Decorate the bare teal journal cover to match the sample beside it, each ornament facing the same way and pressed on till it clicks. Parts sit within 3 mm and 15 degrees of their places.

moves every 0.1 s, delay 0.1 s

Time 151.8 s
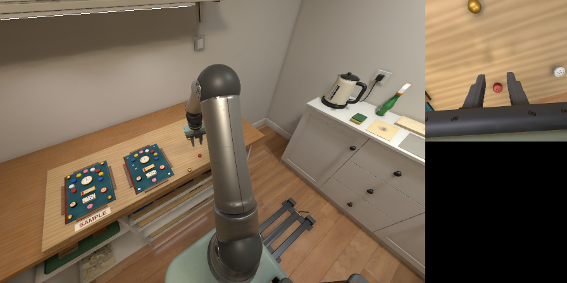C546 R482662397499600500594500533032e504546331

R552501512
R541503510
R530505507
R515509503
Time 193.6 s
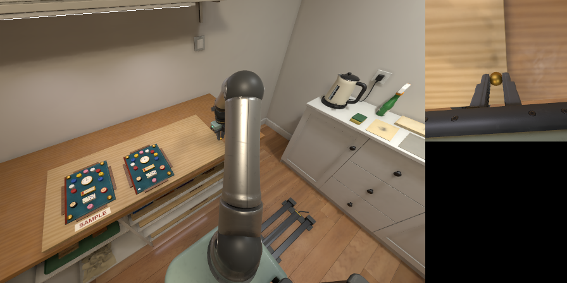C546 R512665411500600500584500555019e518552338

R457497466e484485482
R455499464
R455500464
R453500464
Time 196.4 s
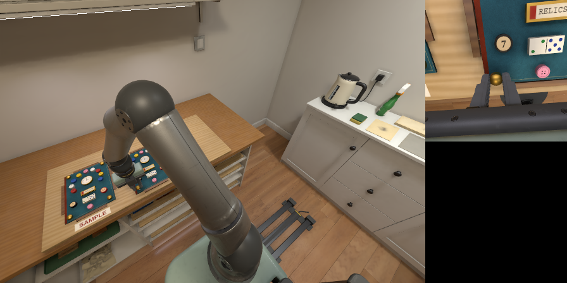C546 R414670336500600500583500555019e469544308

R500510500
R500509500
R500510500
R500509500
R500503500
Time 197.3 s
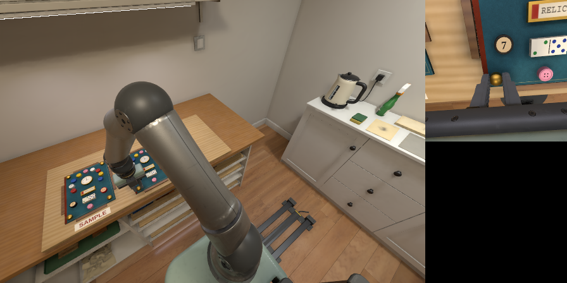C546 R414671336500600500583500555019e468545309

hold
R500502500
R500504500500500500510
R500503500500500500506
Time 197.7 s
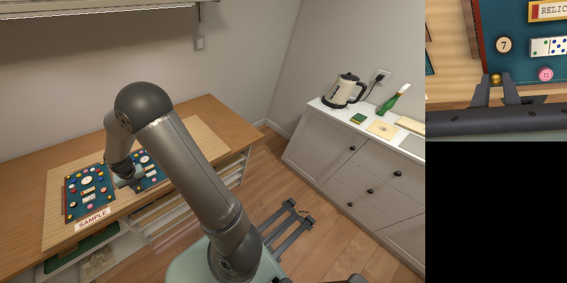C546 R414672336500600500583500555021e468545309

R500499500
R500488500
R501476501500500500540
R503468503500500500540
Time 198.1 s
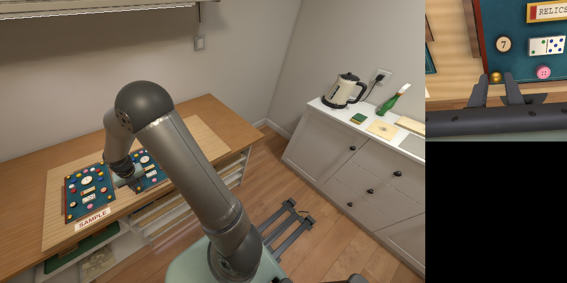C546 R414668336500600500583500555025e469545308

R506464507500500500540
R510459512500500500540
R513456514500500500540
R514457516500500500516
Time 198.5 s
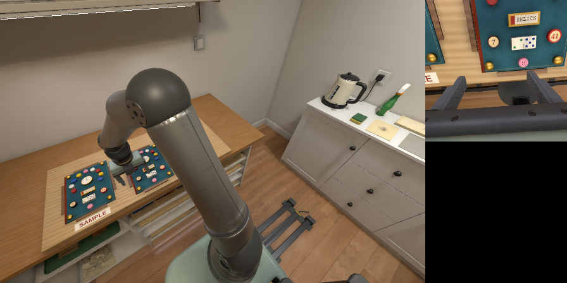C546 R416653339500600500583500555094e478538304

R515459517
R515461517
R513464516
R511472513
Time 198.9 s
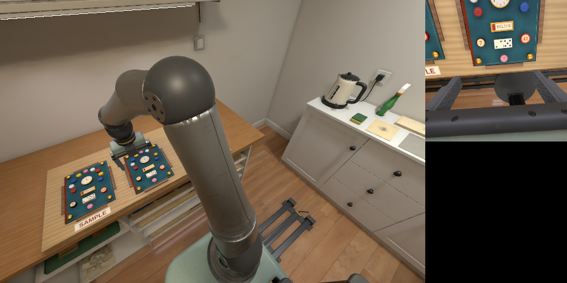C546 R424633347499600500583500555110e487532299

R507480509
R504489504
hold
hold
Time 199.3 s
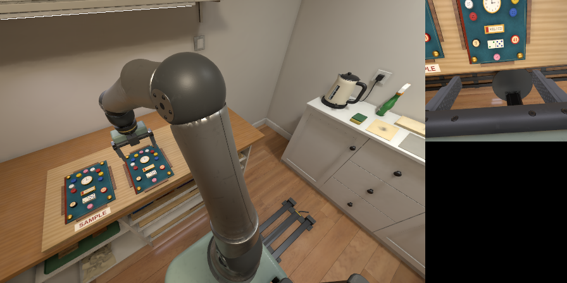C546 R427625350500600500583500555110e491531297

hold
hold
hold
R499501500
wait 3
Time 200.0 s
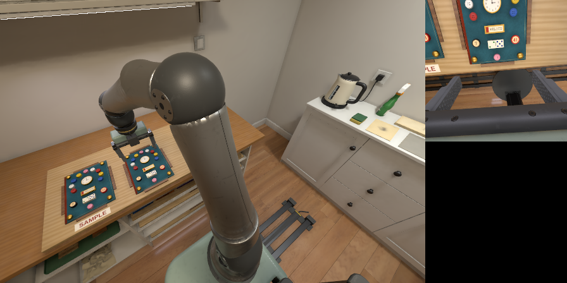C546 R426625350500600500583500555110e491531298

hold
hold
hold
hold
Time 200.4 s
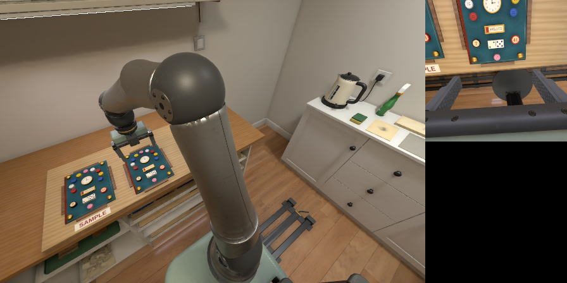C546 R426625350500600500583500555110e491531298

hold
hold
hold
hold
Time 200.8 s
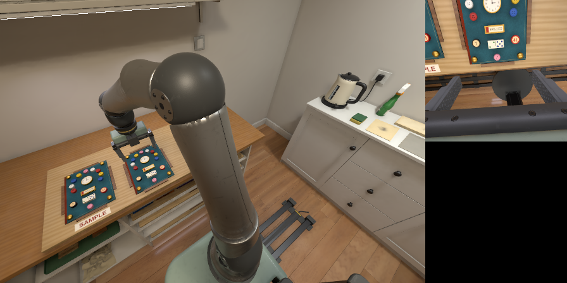C546 R426625350500600500583500555110e491531298

done
